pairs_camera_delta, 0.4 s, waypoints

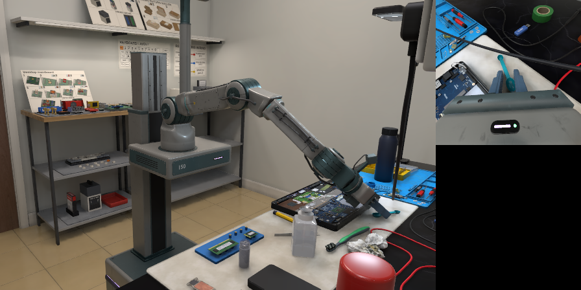R 472 190 955, 76 63 18, 4 23 -97, 23. Base. Camera 409, 2 -97 -23

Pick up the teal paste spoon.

position x=-1 y=+0 z=+1 grip=-23
